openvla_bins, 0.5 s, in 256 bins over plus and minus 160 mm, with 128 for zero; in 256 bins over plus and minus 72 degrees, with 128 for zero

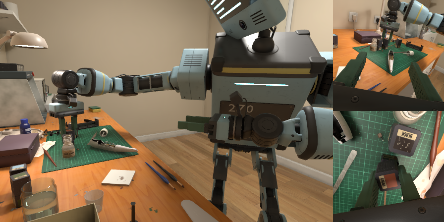R -381 87 765, -3 98 19, -59 13 -79, 31. L 58 32 572, -93 -9 36, 36 -16 92, 70. Camera 298, 2 -98 -19

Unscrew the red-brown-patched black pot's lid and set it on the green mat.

128 111 124 128 128 128 0 128 128 128 128 128 128 162
